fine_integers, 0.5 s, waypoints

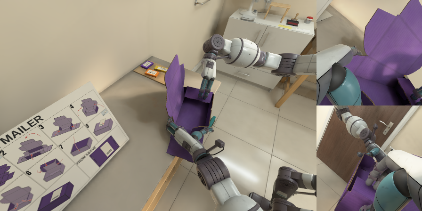R 714 -38 876, -7 28 -96, -26 92 29, 49, tips 20 22 153, 30 91 155, 6 92 154. L 692 156 844, 24 -92 -30, -96 -27 6, 119, tips 21 39 134, 30 -152 137, 5 -142 146. Base. Camera 581 588 1416, 38 -56 -74, -82 -58 2
71433,-3785,87644,4149,-30457,-4528,4863,2019,2243,15337,2976,9110,15483,553,9183,15440,69241,15638,84386,16734,-12080,11614,11900,2059,3856,13448,3026,-15193,13744,531,-14245,14628,0,0,0

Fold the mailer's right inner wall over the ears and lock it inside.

71391,-3764,87537,4129,-30420,-4507,4781,2219,2343,15337,2972,9205,15502,557,9228,15465,69263,15569,84359,16786,-12030,11656,11900,2139,3604,13619,2922,-15014,13815,630,-14061,14721,-10,12,3
